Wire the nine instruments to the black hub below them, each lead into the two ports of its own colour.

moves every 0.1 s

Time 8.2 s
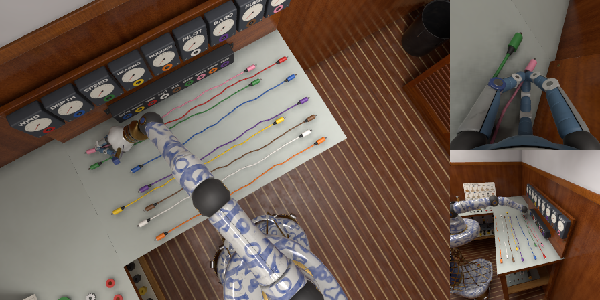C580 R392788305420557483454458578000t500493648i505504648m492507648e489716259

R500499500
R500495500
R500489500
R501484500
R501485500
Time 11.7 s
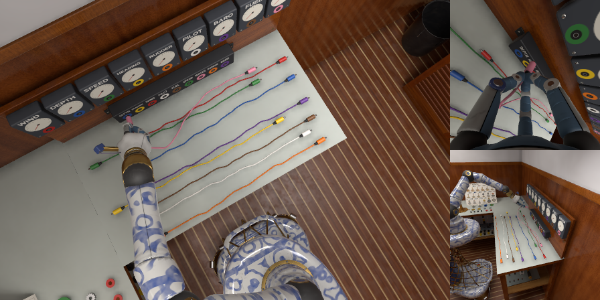C580 R430749310473571565567465566000t500493648i503503646m492506649e476672201

R552510506503510500500i492494495m512492493
R555512507504507501500t500511494i491493494m513491492
R553513507505504501500t500512494i490493494m514490491
R548511506505501500500t500511495i492494495m512491493e559464551
R542507507506498501500t500510495i493495495m511492493e552477544
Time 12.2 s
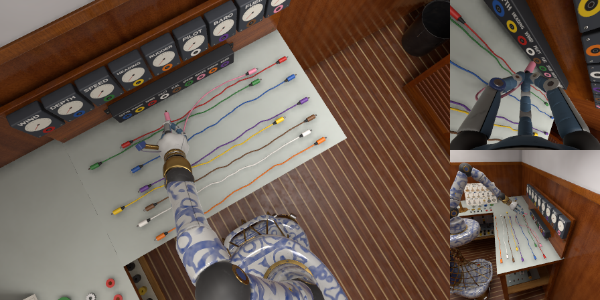C580 R456754314477565573573461557000t500493648i503503646m492506649e496657216

R539511511506496502500e541490541
R540515518506495502500t500509496i494495496m510493494
R541520526506494502500t500509495m511492493
R537523530506494503500m510493494
R535526532505493503500m511492493
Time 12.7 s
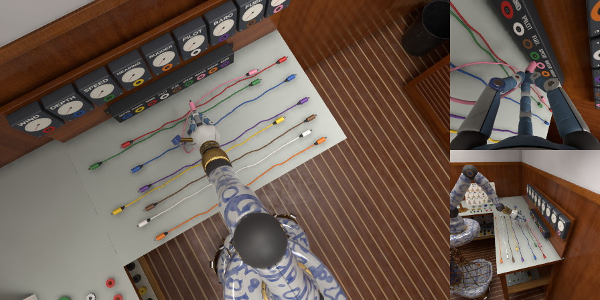C580 R476763325468555577569458559000t500493648i503504646m492506649e513657237

R534526534505493503500t500511495i492493495m512491493
R531524534505494503500t500512494i491493494m514491491
R525522533505494502500t500513493i489492493m515490490
R515517529504494502500t500514493i489492492m516489490
R506511524504495502500t500510495i493494495m511492493
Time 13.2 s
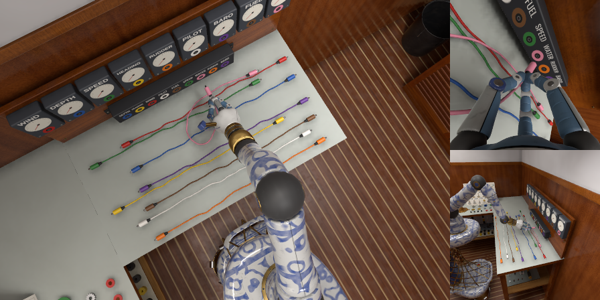C580 R488774342457547577565456562000t500493648i503503646m493506649e524670257

R501506516503497501500i494495496
R498503509502498501500
R498500504i493494495
Rt500509496i494495497m510493494
hold
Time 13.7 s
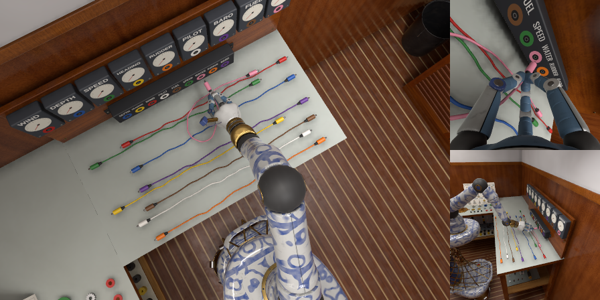C580 R487775345455545577564455563000t500493648i503503647m492506649e526674261

hold
Ri494495496
R498500502499500499500
R496500504498500498500
R495500506497499498500
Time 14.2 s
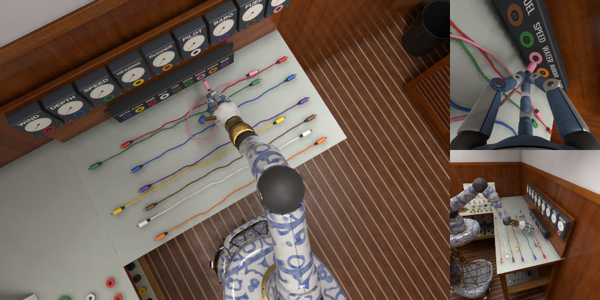C580 R486775346456547576563456564000t500493648i503503647m492506649e526674261

R495500507496499498500
R496500507496500498500
R497500504498500499500
R498499503
R499500503
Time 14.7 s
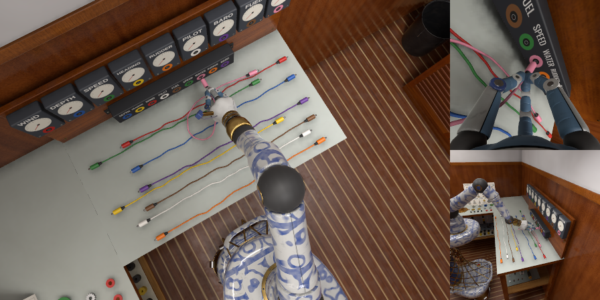C580 R485775349456551574562457566000t500493648i503503647m492506649e526674261

R498500503
R498500503
R498499503t500510495m511492493
Rt500511494i492494494m513491492
Rt500512493i491493493m514490491
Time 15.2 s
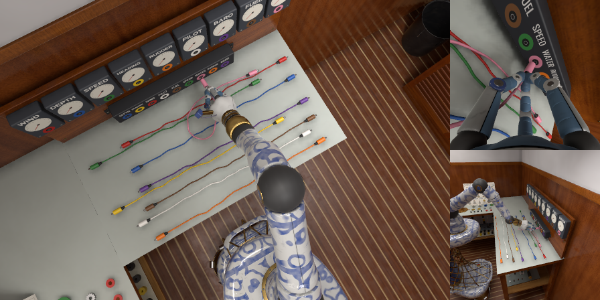C580 R484775350456551574562457566000t500493648i503503646m492506649e526675261

Rt500510495i493494496m511492493
hold
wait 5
Rt500511495i492494495m512492493
Rt500512494i491493494m513491492
Rt500513493i490493493m514491491
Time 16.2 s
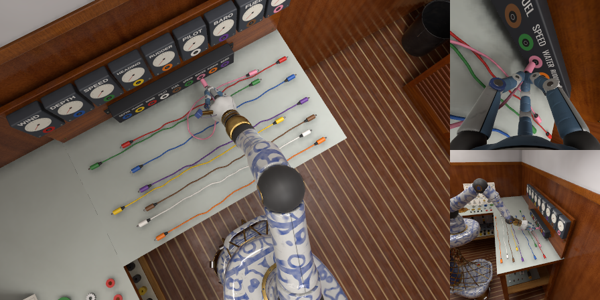C580 R484775350456551574562457566000t500493648i503503647m492506649e526675261

Rt500511494i492494494m513491492
Rt500510495i494495495m511492493
R499500501
R501500497i493495496
R503499494i493494496m512492493
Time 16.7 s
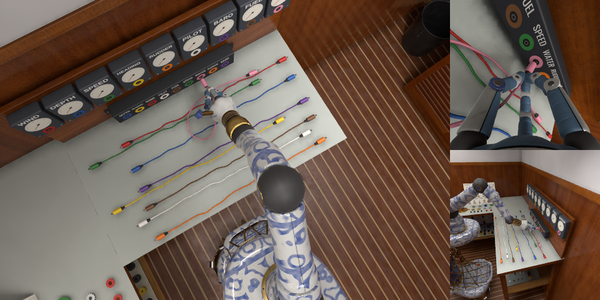C580 R484775349456551574562457566000t500493648i503503646m492506649e526674261

R504499495t500511494i491493495m513491492
Rt500512494i491493494
Rt500511495i493494495m512492493
Rt500510495m511492493
hold
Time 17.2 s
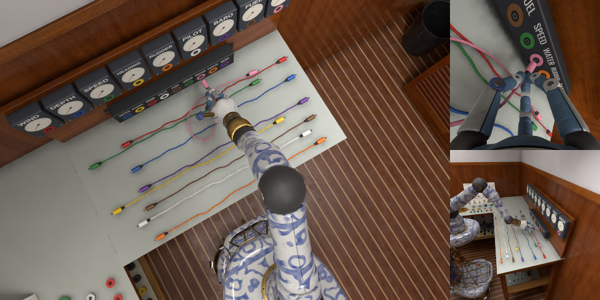C580 R485775348456550574562457566000t500493648i503503646m492506649e526674260

R500500500t500511495i492494495m512492493
R499500501501500501500t500512494i491493494m513491492
R499500502502500501500t500513493i490493493m515490491
R499500502i489492492m516489490
R499500502i490492493m515490490
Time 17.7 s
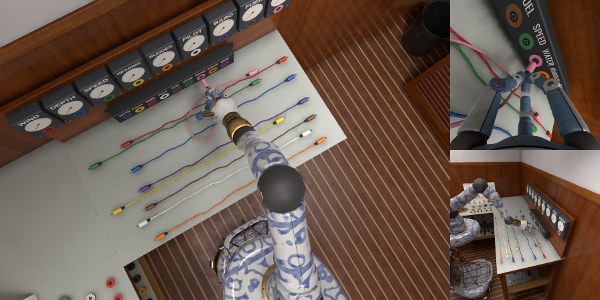C580 R485775349455549575562456565000t500493648i503503646m493506649e526675261

R498500503t500510495i493494496m511492493
R498500503
R498499503
R498499503
hold
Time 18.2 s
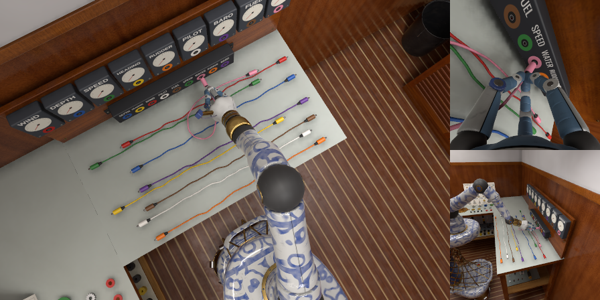C580 R484775350456549575562456565000t500493648i503503647m492506649e526675261

R499500502
hold
hold
hold
hold
hold
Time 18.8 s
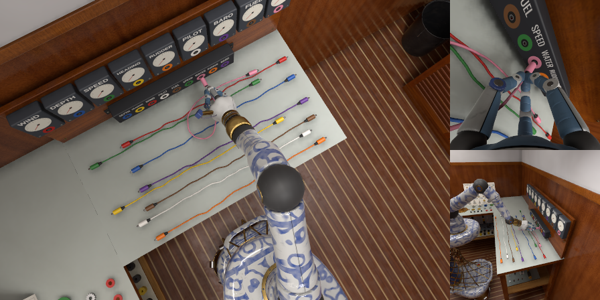C580 R484775350456549575562456565000t500493648i503503647m492506649e526675261

hold
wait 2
R499501501507501504500
R499502501514501508500
R498504502517501510500i493494495m512492493e491526514
R499503503518501510500m511492493
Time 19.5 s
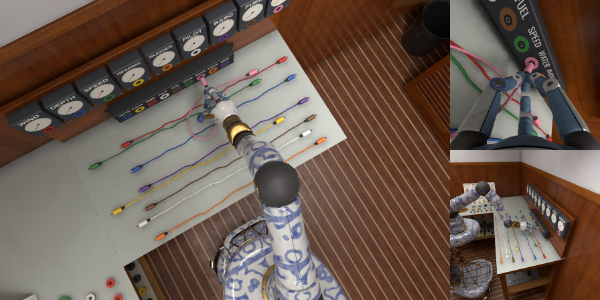C580 R484776350453534582567453558000t500493648i503503647m492506649e524681265

R498503503519501510500
R498503505518502509500
R497502507512501506500
R495501509
R494500510
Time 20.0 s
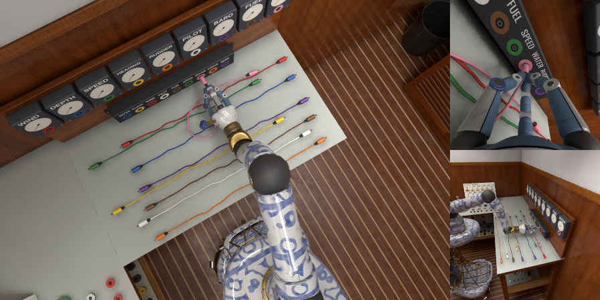C580 R484776351452509587573449546000t500493648i503504647m492506648e522693270

R495499509
R495499509i493494496
hold
hold
R497499506
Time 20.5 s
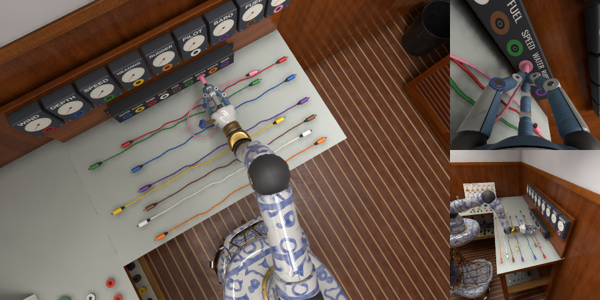C580 R483776352452509587573449546000t500493648i503504646m492506648e522694271

R499499503
R500499500
R501499499t500509496m511492494
R501499499t500505497i498497497m507495495
Rt500496498i506501499m499499497
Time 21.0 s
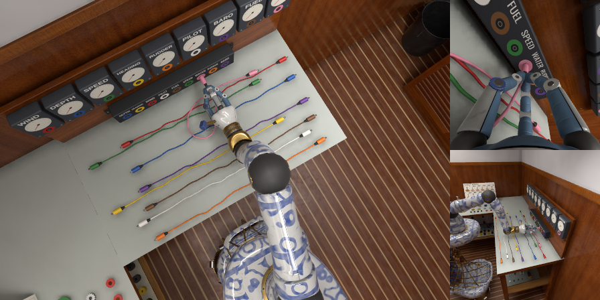C580 R484776351452509587573449545000t500493648i504504647m492506648e522693271

Rt500491498i511504500m494502498
Rt500490498m493502498
Rt500492500i507504501m493502500
Rt500497500m496502500
Rm499501501
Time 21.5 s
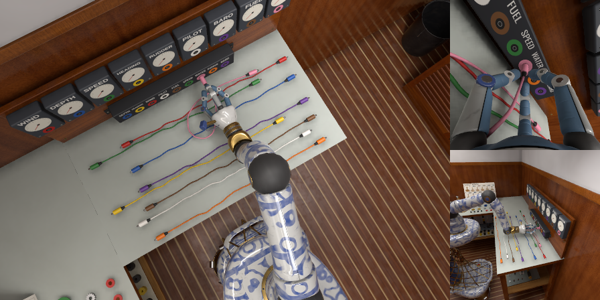C580 R484776351452508587573449545019t500482646i514508647m485509646e523693271

Rt500501500
R501497497m501500500
R503494495
R506489491500501500500
R509486489499502500500
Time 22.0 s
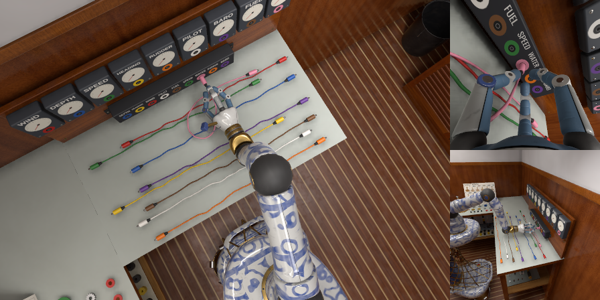C580 R486773348453509588574449545018t500483646i514508647m485509647e523691269

R513483491498505500500
R515482496497509499500
R517482503496513498500
R517483508494515498500
R519487511493517498500
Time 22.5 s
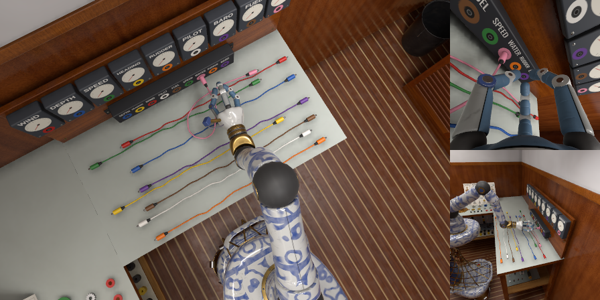C580 R495765349471517594580451533018t500483646i514509647m485509647e524679263

R520491513494518498500
R520496514494519499500
R521501514493518499500
R521506514493518500500
R521508514493518500500
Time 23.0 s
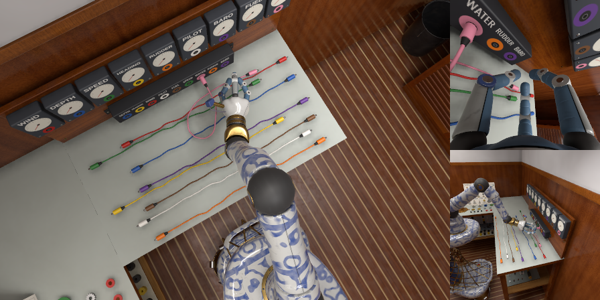C580 R506765356501528596587452513018t500483646i514509647m485509647e521675260

R520510515493519500500
R521511515493519501500
R520512514493518501500
R520512514493518502500
R520511514493518502500
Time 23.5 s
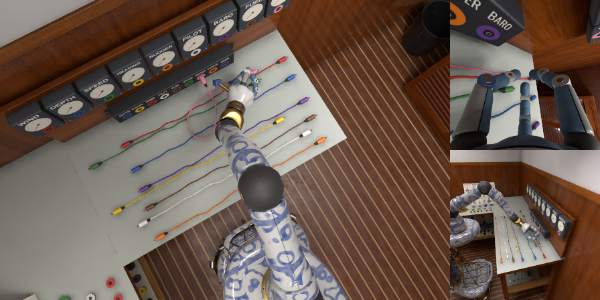C580 R518771363531540586588454490018t500483646i514509647m485509647e516680262

R520511514494518503500
R520511515494518503500
R520512515494518503500
R520512514494518504500
R521511514495517504500
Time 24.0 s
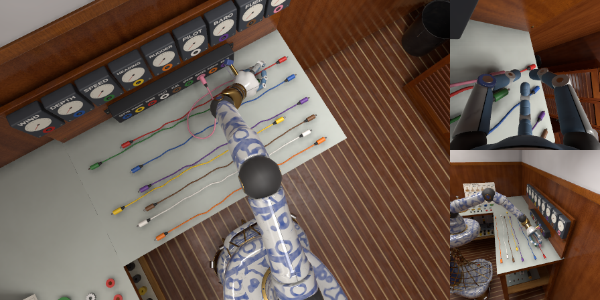C580 R529778370553551568584457467018t500483646i514509647m485509647e517692268

R519510513496516504500
R516509511496514504500
R512507508497510503500
R508504505498506502500
hold
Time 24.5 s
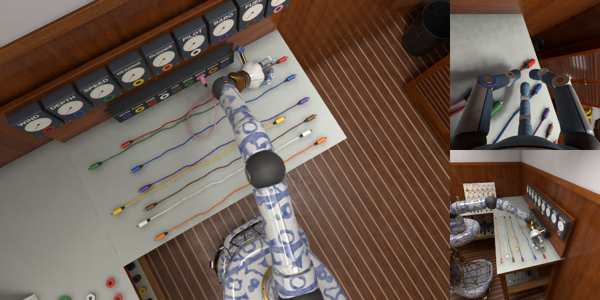C580 R536782374562558553578459453018t500483646i514509647m485509647e522705274

R501500501
hold
hold
R505503505
R510507510500501500500
R513512513
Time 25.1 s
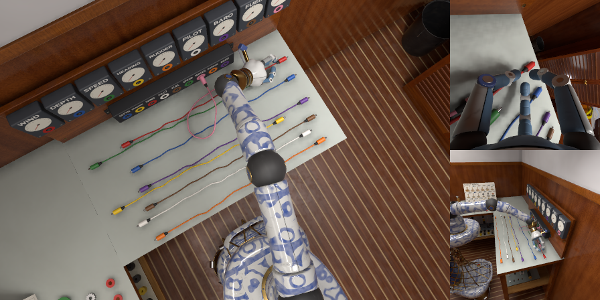C580 R539784377562558553578459453018t500483646i514509647m485509647e523709275

R513514512
R508512508501500499500
R503508504
R500504501
hold
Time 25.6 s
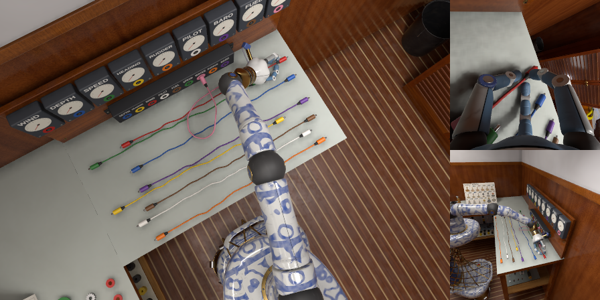C580 R542788380563557553578459452016t500485646i514509647m486509646e524717276

Rt500498501
Rt500500501i497498500m501498500
Rt500502501i495497500m503497500
Rt500503501m503497500
Rt500503501i495497499m503497500
Rt500503501i495497500m504497500
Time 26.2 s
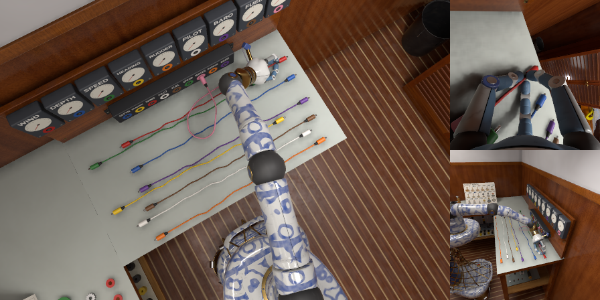C580 R542788380563557553578459452007t500489646i510506647m489507646e524717276

Rt500504501i495497500
Rt500504500i496497500m504497500
Rt500505500i495497500m505496500
Rt500506499i494496499m505495499
Rt500507499m506495499
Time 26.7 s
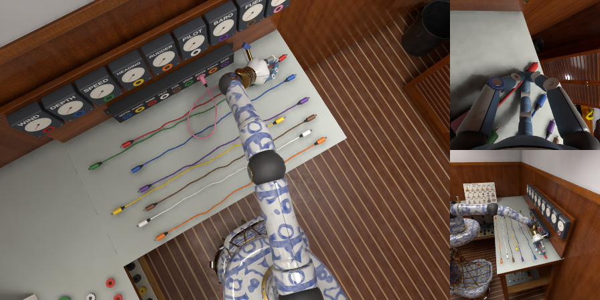C580 R542788380563557553578459452001t500492648i506504649m492506649e524717276

Ri497498498m503497498
Rt500509495i488493493m511492493
Rt500510495m512491493
R501497500
R500493499
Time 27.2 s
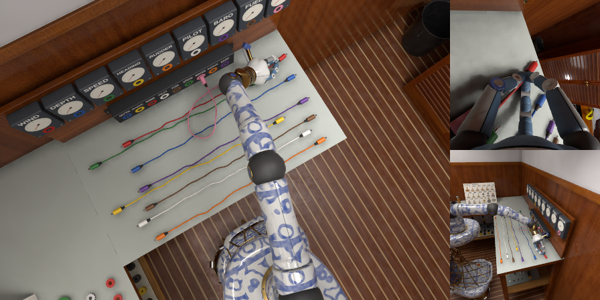C580 R542788380563557553578459452000t500493648i504503648m493506649e524717276

R500487500
R500483500
R500488500t500511494i488492492m513491492
Rt500512494i487491492m514491492
R500500499t500513493i486491490m515490490
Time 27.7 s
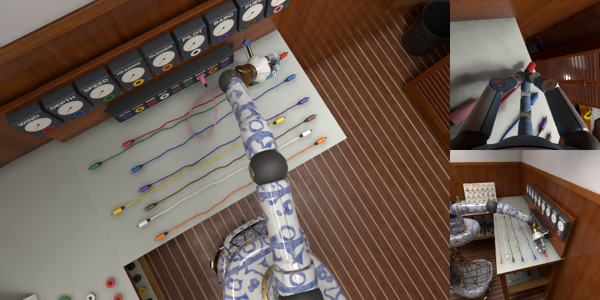C580 R542782380563557553578459452000t500493648i504503648m493506649e524712276

Ri485490490m516489490
Rt500514492i484490489m517489489
Rt500515492i483489488m518488488
Rt500516491i481488487m519488487
Rt500517491i480488486m520487486
